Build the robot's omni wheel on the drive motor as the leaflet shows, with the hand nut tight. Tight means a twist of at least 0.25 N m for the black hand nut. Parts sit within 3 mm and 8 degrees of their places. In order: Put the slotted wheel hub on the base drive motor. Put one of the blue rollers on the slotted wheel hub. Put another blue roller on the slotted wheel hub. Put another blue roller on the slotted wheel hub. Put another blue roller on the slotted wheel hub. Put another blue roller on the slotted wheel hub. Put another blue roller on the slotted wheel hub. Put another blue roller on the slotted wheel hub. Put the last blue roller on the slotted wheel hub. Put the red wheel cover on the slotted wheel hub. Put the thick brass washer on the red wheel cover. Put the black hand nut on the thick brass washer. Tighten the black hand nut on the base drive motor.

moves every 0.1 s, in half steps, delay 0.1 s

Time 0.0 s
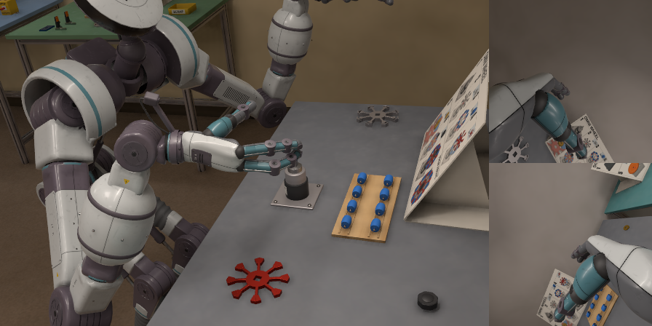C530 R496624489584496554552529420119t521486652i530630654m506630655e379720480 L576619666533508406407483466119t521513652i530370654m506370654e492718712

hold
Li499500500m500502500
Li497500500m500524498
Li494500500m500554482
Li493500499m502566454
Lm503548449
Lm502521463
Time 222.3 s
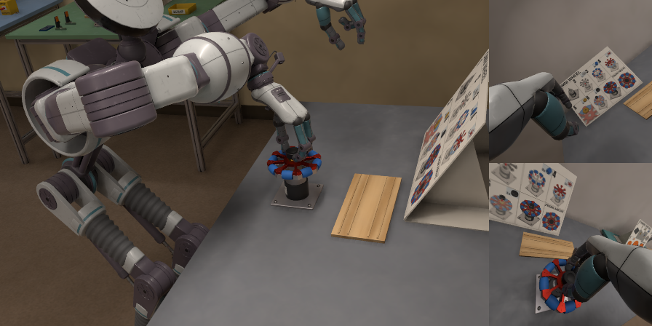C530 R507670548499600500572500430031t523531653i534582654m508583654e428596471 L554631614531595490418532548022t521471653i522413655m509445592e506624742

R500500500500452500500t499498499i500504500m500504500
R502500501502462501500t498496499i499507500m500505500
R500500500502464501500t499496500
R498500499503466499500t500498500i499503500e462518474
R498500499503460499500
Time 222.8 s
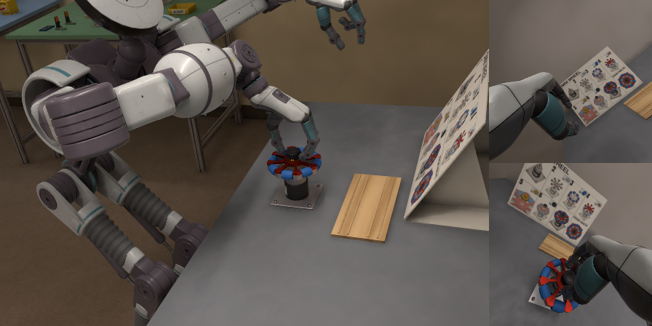C530 R507670548499600499593500464041t521526653i533589654m508588654e418600464 L554631614531595490418532548022t521471653i522413655m509445592e506624742

R500500500503440499500t500501500e444528465
R500502500503422499500e434522466
R500500500503418499500
R500500500503422499500e457526478
R501500498503426499500
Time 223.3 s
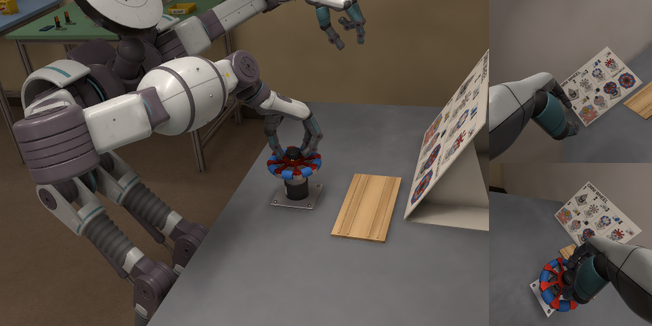C530 R507670548499600499597501524041t521527653i533589654m508588654e406606457 L553631614531595490418532548022t521471653i522413655m509445592e506624742

R501500498503428499500
R503500499504430500500
R503500499503430502500
R502500501502428501500e529550499
R502502501502426501500
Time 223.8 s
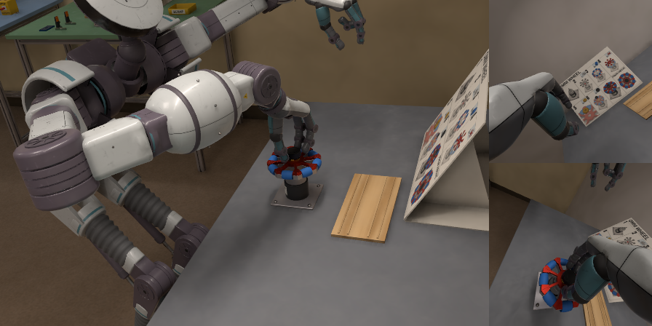C530 R507670548500600499557501582041t521527653i533589654m508588654e407617455 L554631614531595490418532548022t521471653i522413655m509445592e506624742

R502502501502420501500e555548514
R502502501502410504500
R502500501501404503500e581534532
R502498504501400503500
R500498504501398503500e597516552
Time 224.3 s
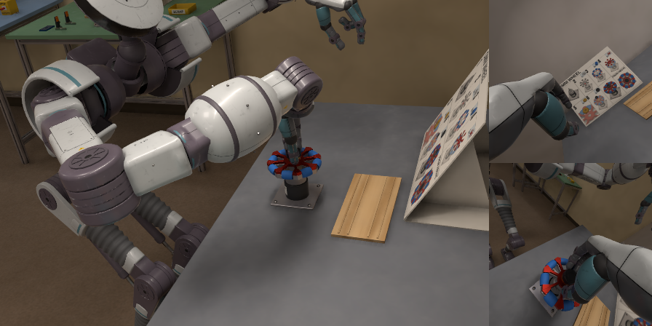C530 R507670548501600500485500599041t521527653i533589654m508588654e424628461 L554631614531595490418532548022t521471653i522413655m509445592e505623742

R501502503500398504500e596502558
R503500502498398503500t500502500i500498500m501497500e591486562
R502500504499398502500t500504500i500496500m501495500
R500500504498416503500e565498551
R501498503496454502500t500503500i500496500m500495500
